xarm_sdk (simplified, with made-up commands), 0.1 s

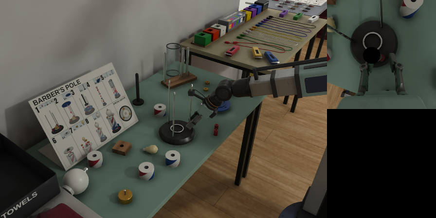R 246 -649 57, 19 -53 -83, -94 -34 0, 40. Base. Camera 1225 -81 893, -67 -49 -56, -59 80 0
arm.set_servo_cartesian([245.9, -648.7, 57.0, -179.8, -34.4, -70.4])
arm.set_gripper_position(355)
base.move(0.0, 0.0, 0.0)

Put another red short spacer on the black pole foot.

arm.set_servo_cartesian([238.2, -628.2, 87.0, -179.8, -34.4, -70.9])
base.move(-0.2, -0.1, 0.0)
